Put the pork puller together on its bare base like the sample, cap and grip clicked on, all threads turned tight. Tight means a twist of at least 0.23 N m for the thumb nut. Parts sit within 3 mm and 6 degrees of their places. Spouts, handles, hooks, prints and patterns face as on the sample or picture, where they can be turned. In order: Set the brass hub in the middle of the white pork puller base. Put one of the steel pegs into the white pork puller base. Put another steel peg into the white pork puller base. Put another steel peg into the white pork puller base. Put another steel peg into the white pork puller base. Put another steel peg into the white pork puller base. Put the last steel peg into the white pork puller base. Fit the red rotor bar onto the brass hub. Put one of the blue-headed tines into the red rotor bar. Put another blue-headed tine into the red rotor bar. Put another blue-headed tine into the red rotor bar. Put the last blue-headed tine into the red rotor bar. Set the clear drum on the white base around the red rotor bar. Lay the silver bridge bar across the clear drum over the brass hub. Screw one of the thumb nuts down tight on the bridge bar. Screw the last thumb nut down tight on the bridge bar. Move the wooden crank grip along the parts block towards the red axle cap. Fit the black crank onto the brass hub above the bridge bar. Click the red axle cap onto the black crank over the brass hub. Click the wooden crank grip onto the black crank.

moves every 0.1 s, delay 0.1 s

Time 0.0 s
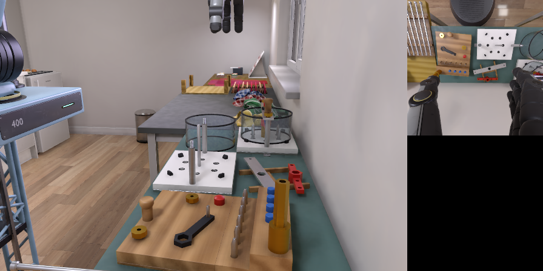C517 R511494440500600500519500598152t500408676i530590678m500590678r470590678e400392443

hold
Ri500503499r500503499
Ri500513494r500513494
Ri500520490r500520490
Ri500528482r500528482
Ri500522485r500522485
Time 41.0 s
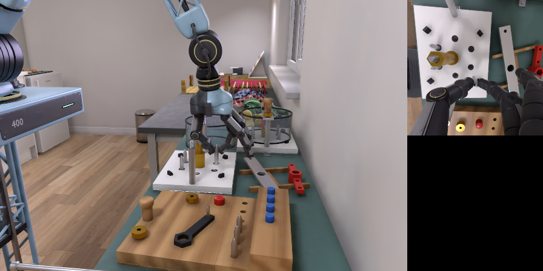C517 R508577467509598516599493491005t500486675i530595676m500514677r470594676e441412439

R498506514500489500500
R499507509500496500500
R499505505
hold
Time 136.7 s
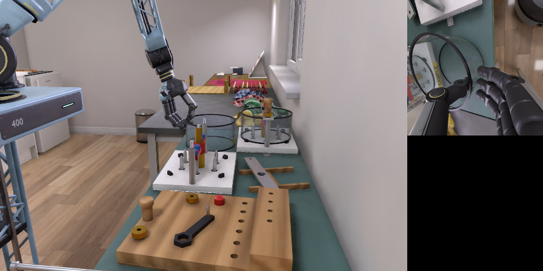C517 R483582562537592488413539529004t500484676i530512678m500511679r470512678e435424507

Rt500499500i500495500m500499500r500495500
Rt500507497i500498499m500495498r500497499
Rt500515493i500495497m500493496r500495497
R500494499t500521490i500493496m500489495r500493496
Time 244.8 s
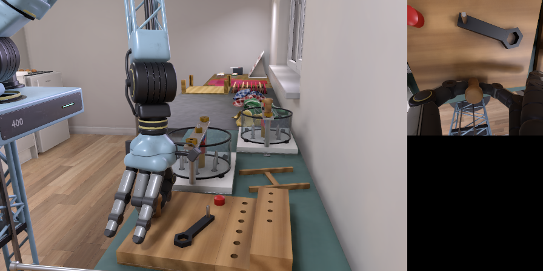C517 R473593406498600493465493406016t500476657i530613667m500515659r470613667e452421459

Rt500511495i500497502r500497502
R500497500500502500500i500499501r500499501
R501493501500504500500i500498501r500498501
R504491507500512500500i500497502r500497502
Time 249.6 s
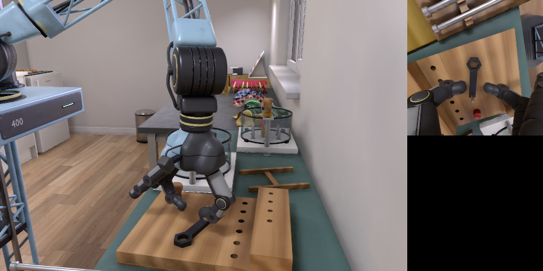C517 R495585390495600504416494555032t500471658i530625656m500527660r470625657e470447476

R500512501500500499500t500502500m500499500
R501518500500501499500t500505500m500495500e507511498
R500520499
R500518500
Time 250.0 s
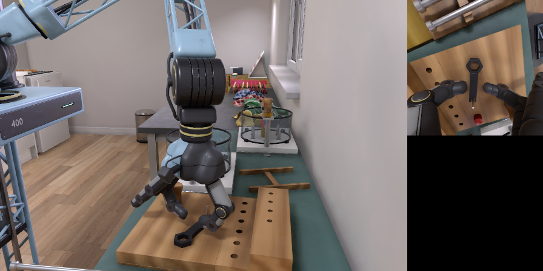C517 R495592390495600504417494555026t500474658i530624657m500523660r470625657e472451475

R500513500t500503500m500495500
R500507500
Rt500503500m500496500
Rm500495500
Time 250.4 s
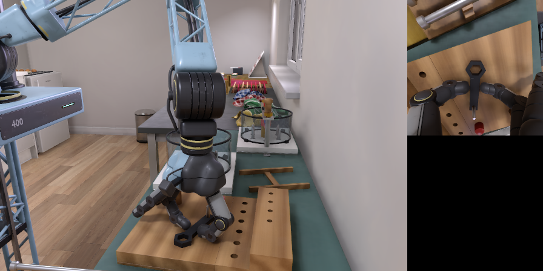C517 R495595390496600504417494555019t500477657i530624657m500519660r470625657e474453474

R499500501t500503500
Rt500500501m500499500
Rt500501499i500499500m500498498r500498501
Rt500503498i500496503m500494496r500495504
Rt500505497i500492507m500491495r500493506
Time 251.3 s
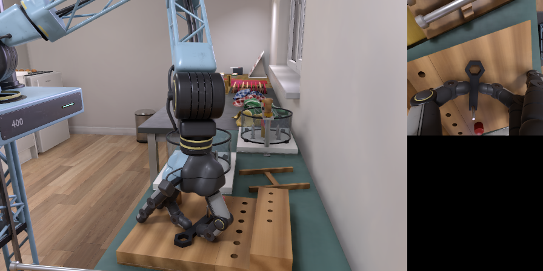C517 R495595390496600504417494555013t500479657i530612667m500515659r470613666e474453474

R500484501500494500500t500509496i500496503m500486493r500492505
R500479503500485500500t500510496m500486493r500492505
R500474509501475500500r500492505e484477507
R501470517501464500500r500492505e477470510
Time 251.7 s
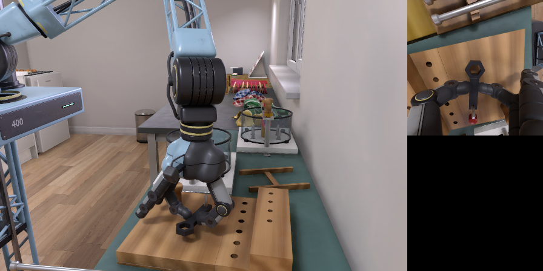C517 R495586392495600503407494536012t500480658i530607671m500515660r470604672e469445476

R501469526501457500500m500485492r500492504e471465512
R500470531501454500500e468464512
R501473534502454500500e467465511
R501476536502453501500r500497501
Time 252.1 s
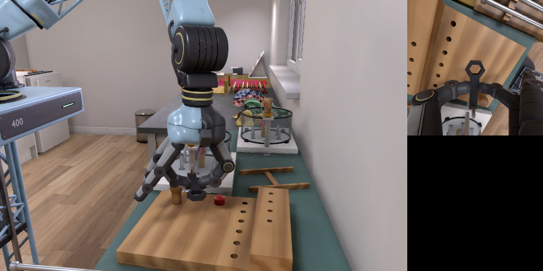C517 R495573405494600501405495469012t500480658i530608670m500515660r470596676e455429481

R501479538501453501500
R501480539501453501500
R500481540501454501500
R500483540501454501500
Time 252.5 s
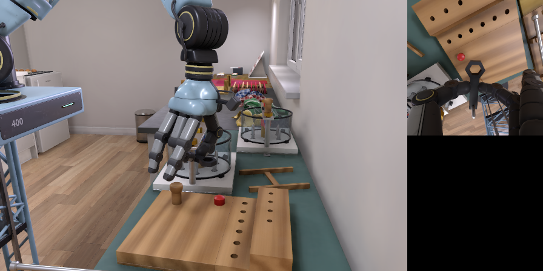C517 R495564422494600497449494414012t500480658i530608670m500515660r470594676e439416484

R500485541501453501500e469480503
R500486541501453502500e471482502
R500488542500454502500
R500489541500454501500
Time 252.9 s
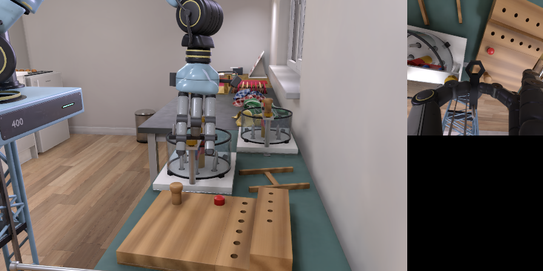C517 R496558440495600493519494402012t500480658i530608670m500515660r470594676e426408484

R500491541500454501500
R500492541500454501500
R500495540500455501500
R500498536500457501500
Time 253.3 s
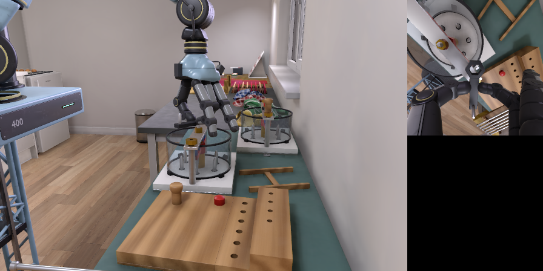C517 R496555458500600490578494438012t500480658i530608670m500515660r470594676e417403482

R500501530500462501500
R500503524500469500500
R499507519500478500500
R499512514501488500500
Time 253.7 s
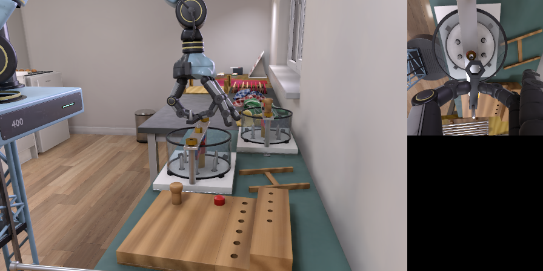C517 R496557469505599490598494482012t500480658i530608670m500515660r470594676e416401481

R500515508501495500500e509506508
R500514502e509506508
R499509501e506504503
R500504499
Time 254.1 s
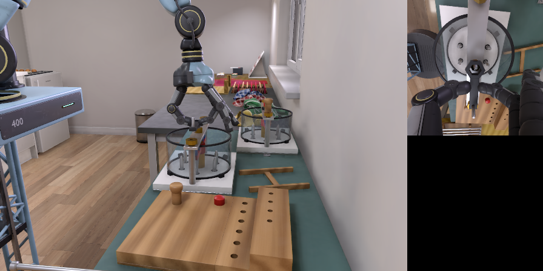C517 R496562472505599491599494486012t500480658i530608670m500515660r470594676e419404483

hold
hold
R500499500
hold
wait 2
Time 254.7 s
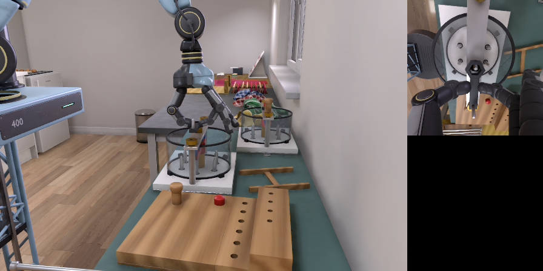C517 R496563472505599491599494486012t500480658i530608670m500515660r470594676e419404483

R500500501499500500500
R501501501497500500500
R501501501497500500500
R500501501497500500500
R500502500
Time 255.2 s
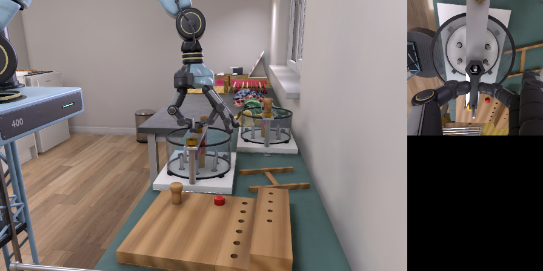C517 R496563472505599488599493486012t500480658i530608670m500515660r470594676e419405486

R500504500
R500504497501500500500
R499503496503500500500
R499504498507500499500
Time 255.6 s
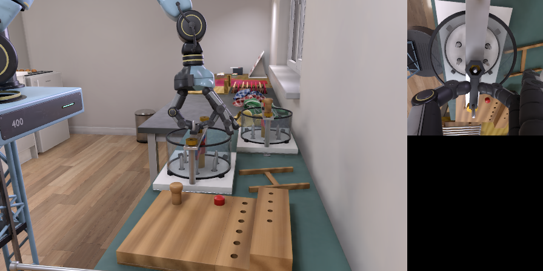C517 R496565471505599488599493486012t500480658i530608670m500515660r470594676e421405485

R500505499509500499500
R500503499506500499500
hold
hold
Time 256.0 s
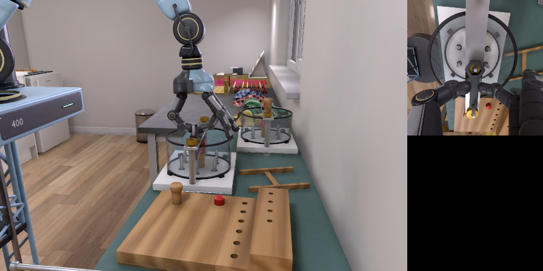C517 R496566471506600497599493486012t500480658i530608670m500515660r470594676e423404479

hold
hold
hold
Rt500510494m500486493
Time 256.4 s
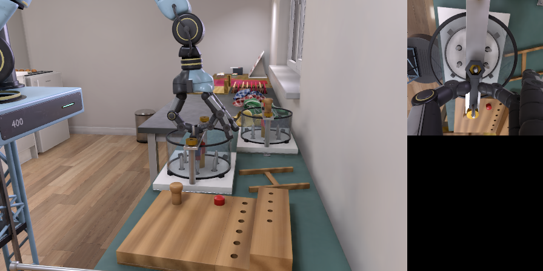C517 R496566471506600497599493486012t500480658i530608670m500515660r470594676e423404479

hold
hold
R500501500
R501503500t500509495m500487493
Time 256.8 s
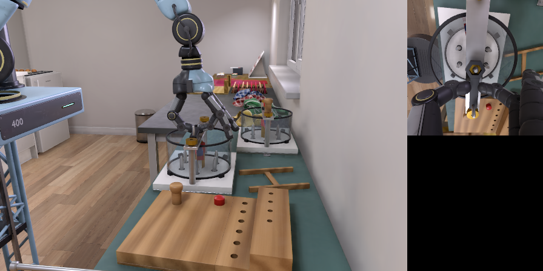C517 R496566471506600497599493486012t500480658i530608670m500515660r470594676e423404479

R501504500t500504498m500494497
R500504500t500499500m500499500
R500503501m500501500
Rt500499500
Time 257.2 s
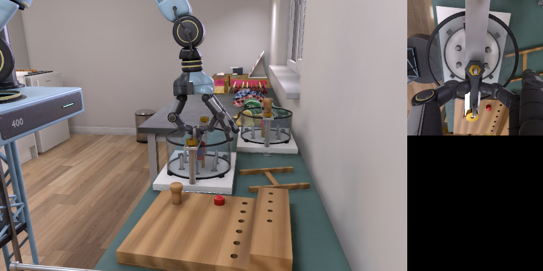C517 R496568471506600497599493486014t500479658i530608670m500516660r470594676e424405479

Rt500499500m500501500
Rt500498500m500502500
Rt500494500i500503498m500507500r500506497
Rt500491499i500508494m500511499r500516491
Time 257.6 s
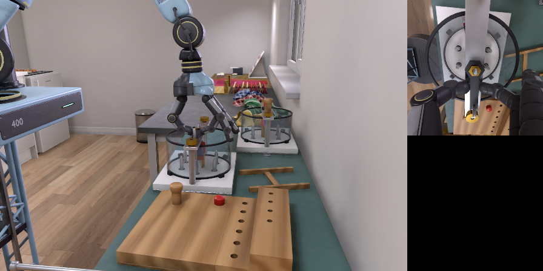C517 R496568472506600497599493486017t500477658i530608670m500518660r470594676e424405479

Rt500493500i500507495m500509500r500517491
Rt500496500i500513490r500516490
Rr500514491
Rr500512491
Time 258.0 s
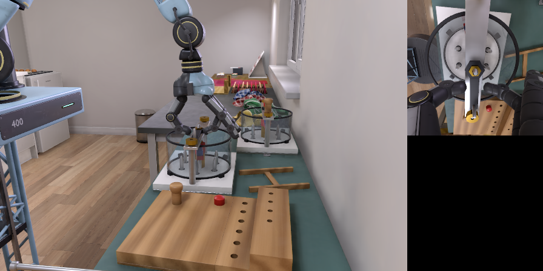C517 R496568472506600497599493486034t500470658i530617664m500527660r470612666e424405479

Ri500505496r500509492
R500499499i500505496
R500494499r500505496
R500488499t500499500m500501500r500505496
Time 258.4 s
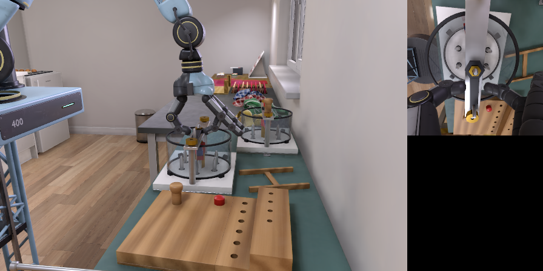C517 R496568471506600497599493486034t500470658i530623658m500528660r470619662e423405479

R501478496500496500500
R503470490500491500500i500502498r500504497
R506475477501486500500m500501500
R509486464501481500500
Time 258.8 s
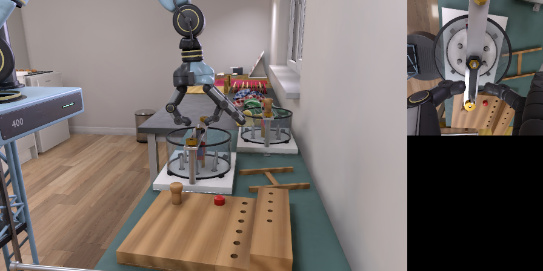C517 R497558468507600498600493495036t500469658i530623659m500528660r470625657e417400472

R512499458501480500500e510501477
R511508459501482500500i500503497
R510514461500483500500
R511519460500483500500
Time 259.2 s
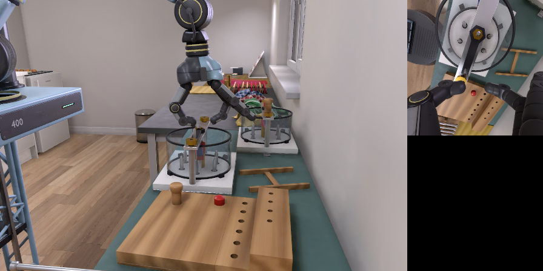C517 R501558451507600501597493524036t500469658i530623659m500529660r470624658e424402462

R511523460500483500500
R511526461500483500500
R510530461501484500500
R510534461501484499500
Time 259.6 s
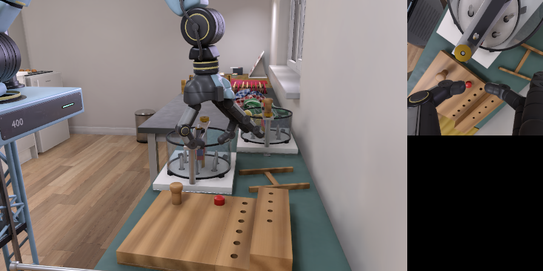C517 R506569434506600503587494548036t500469658i530622659m500529660r470624658e437409448

R508535467501486499500
R507531477500490499500
R503524487500495500500
R501516495
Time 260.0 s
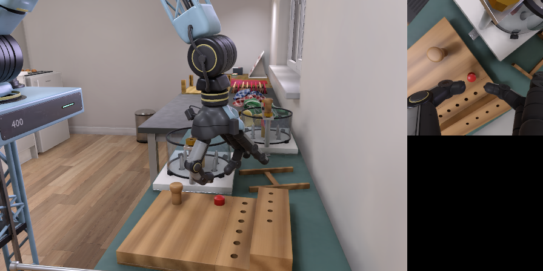C517 R509583421505600505577493563036t500469658i530622659m500529660r470624658e447417436

R500508498
hold
hold
hold
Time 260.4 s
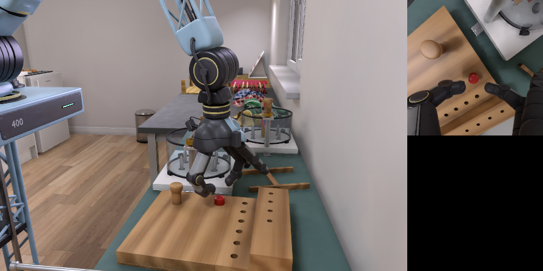C517 R510586420505600505577493563036t500469658i530622659m500529660r470624658e448419435

hold
R500505500
R500510501499500499500t500502500i500502498m500498500e507505503
R500515501t500505500m500495500e510508502
R500516501m500495500e510510498
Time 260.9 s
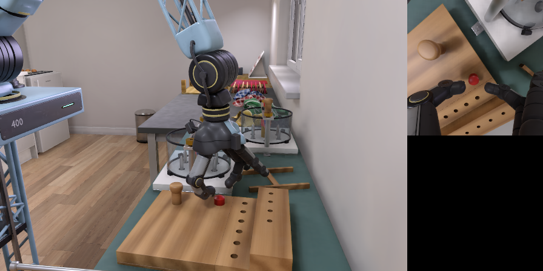C517 R510590420506600504577493564035t500470658i530622659m500528660r470624658e451421436

R500515499m500495500e508509496
R500511499t500503501m500495500e506507497
Rt500502500m500495500
R500501500t500503500m500495500
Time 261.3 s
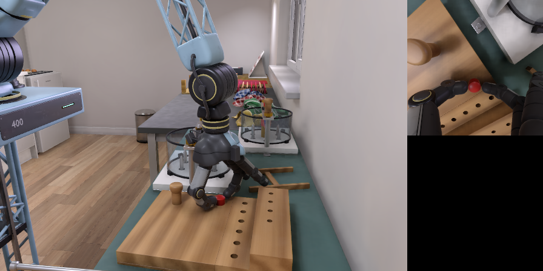C517 R510595420506600504577493564025t500474658i530621660m500522660r470624658e454424435

Rt500499499m500499499
Rt500501498i500502498m500496497r500499500
Rt500504497i500498501m500492495r500496504
Rt500506497i500494505m500489495r500492507
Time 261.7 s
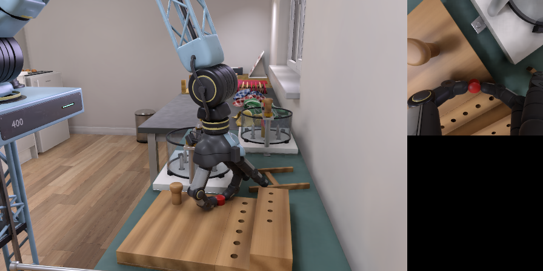C517 R510595420506600504577493564022t500474657i530620661m500520659r470621661e454424435

Ri500493506r500492507
Rt500507498i500494504r500491507
R500499500i500495504r500493505
R500494500i500495503m500490496r500495503
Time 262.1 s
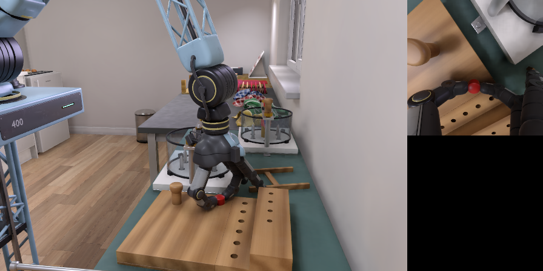C517 R510595420506600504577493564020t500475657i530611668m500519659r470611668e454424435

R499487501i500494504r500497502
R498478505500504500500t500507497r500496502
R497470511500509500500i500495503r500495503
R496462521500513500500
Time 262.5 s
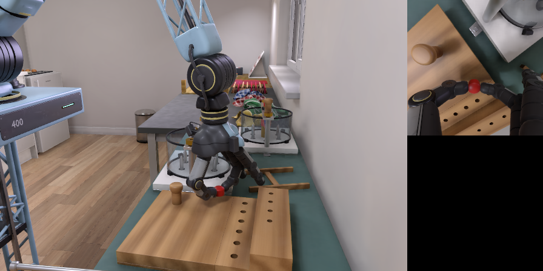C517 R509586422507600504581492558020t500475657i530605672m500519659r470606671e448418439

R494456531500515500500r500495503
R492456536500515501500
R491459538500515501500i500498501e465476529
R492463539500515501500e466479526
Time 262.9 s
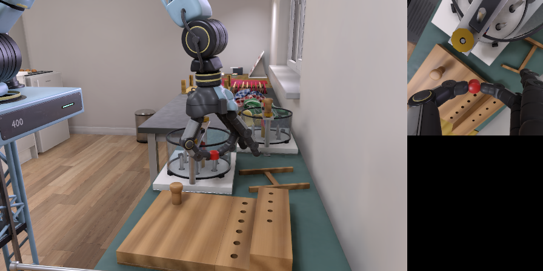C517 R506567438507600502592492538020t500475657i530603673m500519659r470602674e433406453

R492465540500515501500
R491468542500515501500
R491471543500515501500i500498501
R491475544500516500500
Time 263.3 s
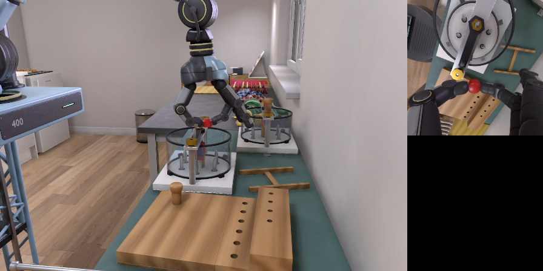C517 R502553456507600501598493516020t500475657i530601674m500519659r470601674e418399464

R492481545500516500500
R491489543500515501500
R493501536500514500500
R494511529501511500500
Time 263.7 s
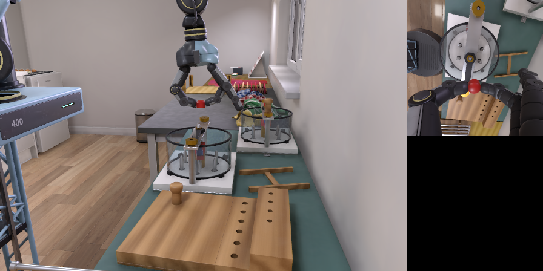C517 R499548474508600499599492493020t500476657i530600674m500519659r470601674e411397472

R496517519501507500500
R498519511501504500500
R499521506
R500520503500500500500
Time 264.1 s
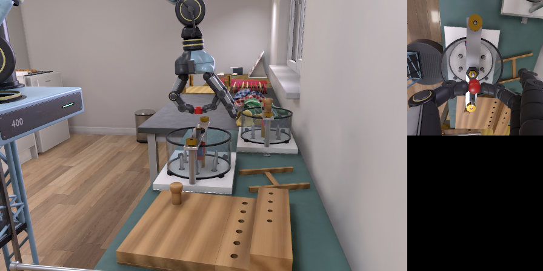C517 R497556480507600499599493485020t500476657i530600674m500519659r470601674e416401477

R499516501
R499510499
R499504499
R500501500
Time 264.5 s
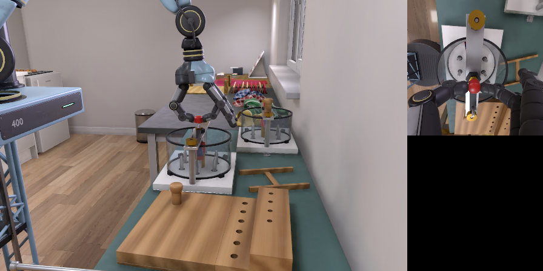C517 R497561480507600499599493485020t500476657i530600674m500519659r470601674e419402479

hold
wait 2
R500504500
R500508500
R500509500501500501500
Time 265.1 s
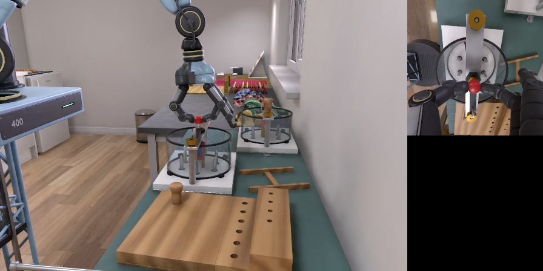C517 R497563480507600499599493485020t500476657i530600674m500519659r470601674e420403479

R500508501
R500504500500500500500
R500501500
hold
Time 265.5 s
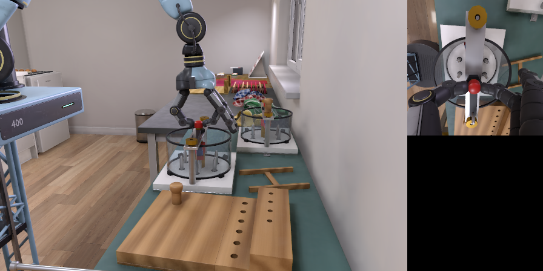C517 R497565481507600499599493486020t500476657i530600674m500519659r470601674e422404479

hold
R500502500t500505498i500499500m500492497
Rt500502499m500497499
Rt500499500i500501500m500500501
R500501500i500501500m500501500
Rt500499500
Rt500499500m500501500
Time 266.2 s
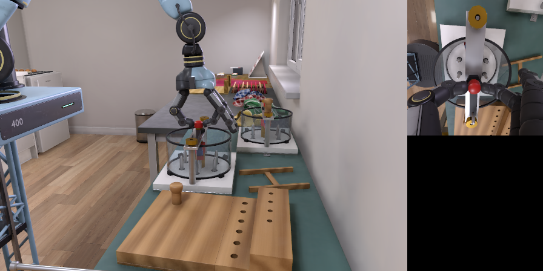C517 R497565481507600499599493486023t500474657i530600675m500521659r470601674e422404479

Rt500497500m500503500
Rt500494501i500508495m500507500r500508495
Rt500493501i500513492m500507500r500513491
R500498499t500497501i500514491m500504500r500514491
R500492499t500500501i500513491r500514490
